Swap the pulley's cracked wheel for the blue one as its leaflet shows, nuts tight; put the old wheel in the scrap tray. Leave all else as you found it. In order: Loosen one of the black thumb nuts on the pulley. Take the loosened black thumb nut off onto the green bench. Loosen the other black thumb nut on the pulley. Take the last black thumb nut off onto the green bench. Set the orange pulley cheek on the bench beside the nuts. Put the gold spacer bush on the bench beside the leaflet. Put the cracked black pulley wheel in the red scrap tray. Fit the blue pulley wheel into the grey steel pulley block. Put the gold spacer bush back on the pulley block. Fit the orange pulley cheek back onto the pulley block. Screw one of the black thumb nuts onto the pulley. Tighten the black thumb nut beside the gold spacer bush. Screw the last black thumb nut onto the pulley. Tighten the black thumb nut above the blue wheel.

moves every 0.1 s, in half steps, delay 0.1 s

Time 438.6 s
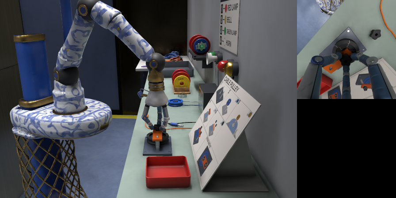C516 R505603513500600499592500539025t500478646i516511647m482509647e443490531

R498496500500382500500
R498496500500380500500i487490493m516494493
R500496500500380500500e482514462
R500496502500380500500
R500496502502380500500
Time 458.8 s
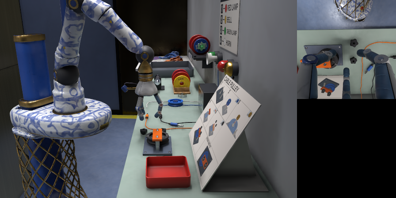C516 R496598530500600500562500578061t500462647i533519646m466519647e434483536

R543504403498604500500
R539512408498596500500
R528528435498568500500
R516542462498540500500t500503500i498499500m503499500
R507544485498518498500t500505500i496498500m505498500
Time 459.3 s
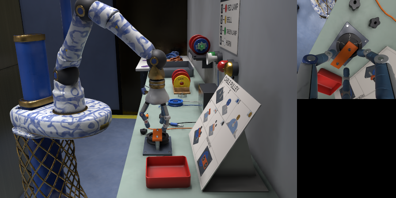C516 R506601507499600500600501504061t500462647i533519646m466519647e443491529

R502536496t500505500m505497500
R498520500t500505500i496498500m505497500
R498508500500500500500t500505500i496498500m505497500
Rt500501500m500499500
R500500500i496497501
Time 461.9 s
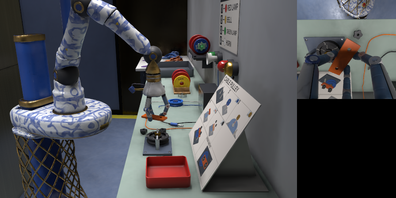C516 R503599532500600499546501589040t500467647i520514646m478514645e438486534

R491532555502432500500
R493548535500458500500
R498546516500482500500
R499532506
R498516500
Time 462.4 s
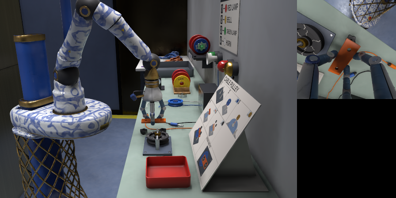C516 R501608543500600499503501600040t500467647i520514646m477514645e443489532

hold
R500500500500500500500
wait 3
R500508502500504500500
R500516504500510500500
R499524506500512500500
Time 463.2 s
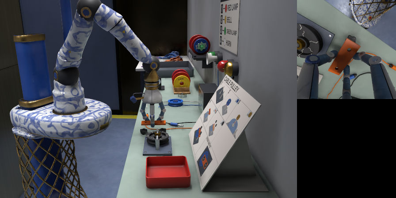C516 R501610543500600499504501600040t500467647i520514646m477514645e444490532

R499526506500510500500t500508498i498495499m500496500
R498524504500508500500t500503499i500498500m500499500
R500516502t500499500i501500500m499500500
R500508500t500499500i502500500m499501500
Rt500498500i502501500m498501500
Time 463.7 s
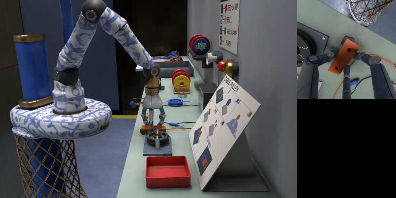C516 R501616544500600499512501599042t500465647i520514646m477514646e448493532

Rt500498500i503501500m497501500
Rt500495500i508503500m493503500
Ri511504500m492503500
Rt500498500m493503501
Rt500501500m496502501
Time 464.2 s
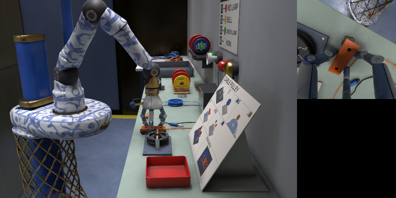C516 R501617544500600499512501599054t500461647i527517646m471517646e449493532

hold
hold
R500488500
R500472500
R500448498
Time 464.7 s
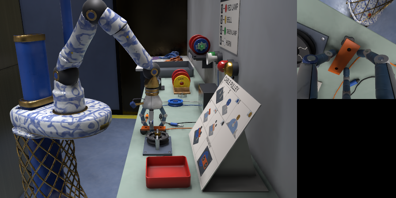C516 R501616544500600499512501599060t500461647i533519646m467519647e448493532

R500432496500502500500t500504499i499499500m502499500
R502432484500512500500t500510499i494496500m507496500
R505442467500528500500t500513500i491494501m510494500
R510462439502554500500i491494501m510494500
R514482414500576500500t500505500i496498500m504498500
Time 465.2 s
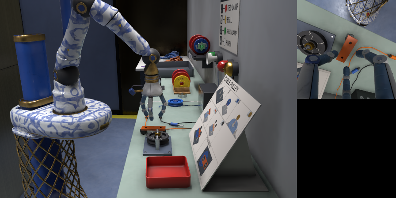C516 R501601541500600499521501598047t500470646i529517646m472516647e439486535

R514496400500590502500t500502500i495497500m503498500
R514502400500592502500t500504498i495497498m504498498
R512512414500578500500t500501500i498499500m502499500
R510524437498556500500
R505538467498530500500
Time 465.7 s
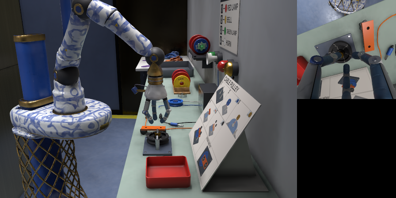C516 R504599517500600500582500558031t500477646i521512646m480512646e440489530

R503546488t500502500i498499500m501499500
R498542500t500505500i496498500m504498500
R498532502t500505500
R500516500t500505500i496498500m504498500
Rt500505500i496497500m504498500
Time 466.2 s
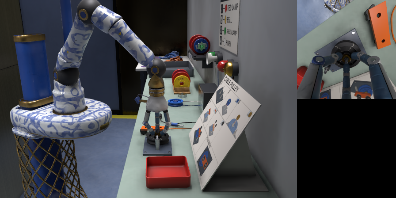C516 R505609513499600500588501547026t500480647i519511646m482511647e445493527

Rt500505500i496497500m504497500
Rt500500499i496497500m502499500
Rt500503498i497498498m504498498
Rt500506497i493496496m508495496
Rt500509497i491495495m510494495
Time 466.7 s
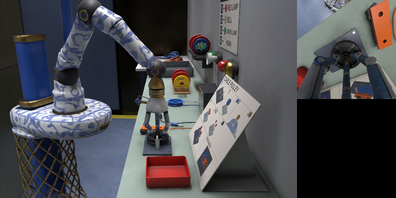C516 R505610513500600499588501547020t500483646i516509647m484509647e445494526

Rt500506497i493496496m507496496
R500498500t500506498
R500486500m508495496
R500472500
R500458502500502498500
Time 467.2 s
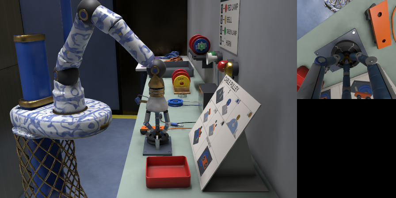C516 R505608513500600500588501547018t500483647i515509646m485509646e445493527

R507452505
R524460524500510500500
R547474548500518502500
R569486570500526502500
R580496583500532500500t500507497i492496497m509494496e555524525
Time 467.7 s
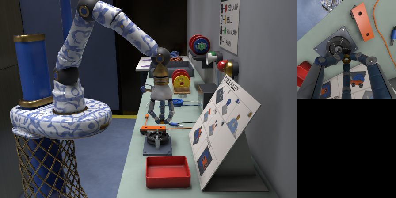C516 R512599519500600499592501538018t500484647i515509646m485509646e444490531

R583508586500532498500t500508496i491495496m510494495
R576520579500530498500m510493495
R556542555500522500500i490495495
R531564531500512500500
R511578513
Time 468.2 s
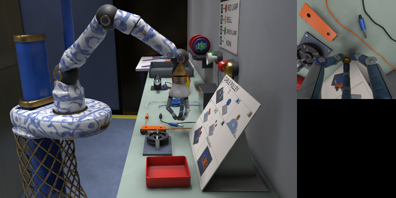C516 R530605538499600499599501514018t500484646i515509646m485509646e460499538

R502578504t500506498i493496497m508495496
R498560500t500502499i498498499m503498499
R498536498500500498500t500499500i501500500m500501500
R498516498t500499500i501501500m499501500
R500504500t500498500i502501500m498501500
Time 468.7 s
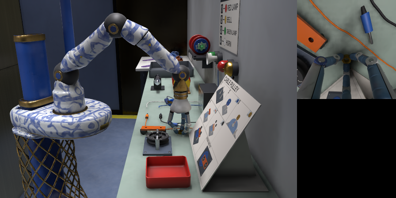C516 R531620539500600499599500513020t500483647i516509646m484509646e467507538

Rt500498500i502502500m497501500
Rt500494500i505503500m495503500
Rt500492500i506504500m494504500
Rt500492501i506503501m494504501
Rt500493501i505503501m495503501
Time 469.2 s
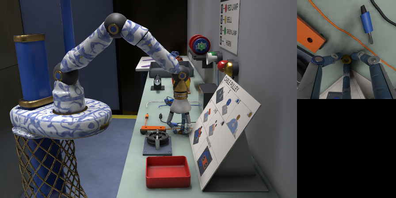C516 R531620539500600499599500513030t500477646i520512646m480512646e467507538

Ri504502501
Rt500500499i500499500m501500500
Rt500505498i494496498m506497498
R498500498t500507498i492495497m508495497
R498494498t500497501i501501500m499501500
R500486500t500478503i519511503m480511503
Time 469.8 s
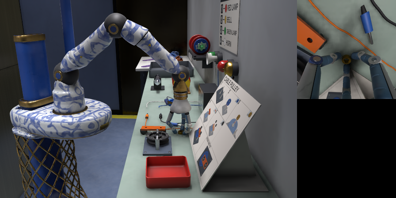C516 R531620539500600499599500513027t500478645i518510645m482511645e467507538

R500482500t500466502i531518503m469518503
R500480500t500471500i527516501m473516501
R500470500i517510499
R500458500
R500452500
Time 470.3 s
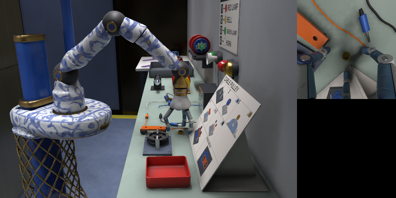C516 R531615539500600499599500513092t500444647i546527647m454527647e465504538

R498454498
R495458494500498500500m499500500
R489464489500496500500
R486466485500494500500
R482468482500494500500
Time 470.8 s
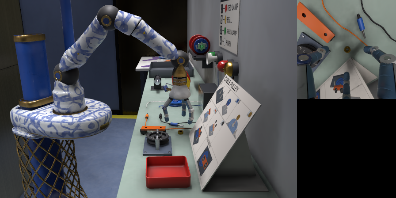C516 R530604538501600499599500515097t500443646i549528647m451528647e460499539

R475478472500490502500
R466488463500486502500
R460494458500484500500
R458494458500484500500
R455496456500484500500
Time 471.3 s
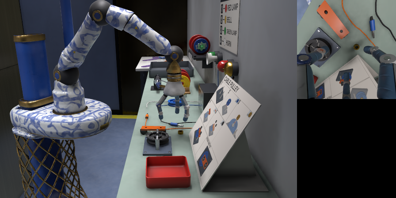C516 R523599530501600499597500525097t500443646i549528647m451528647e453494536

R457498456500484502500
R455500456500484502500
R457502456500484502500
R464508463500486500500
R473516472500490500500
